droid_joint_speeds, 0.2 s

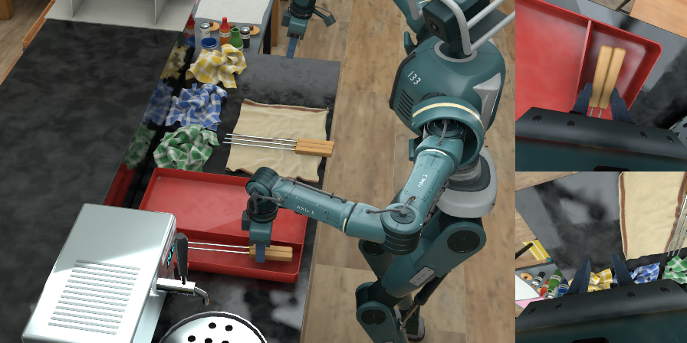R joints 114 53 -98 111 99 -90 57, 448 -223 155, 18 0 -98, 0 100 0, 39. L joints 86 76 -85 95 89 -91 22, 438 445 35, 1 0 -100, -4 100 0, 33. Torso joints 417. Base. Camera 290 1627 1359, 10 -74 -67, -99 -14 1

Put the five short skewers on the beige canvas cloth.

[0.00, 0.00, 0.00, 0.00, 0.00, 0.00, 0.00, 0.65, 0.12, 0.01, 0.11, 0.05, 0.05, -0.22, 0.03, 0.75, 0.000, 0.000, 0.000, 0.00]
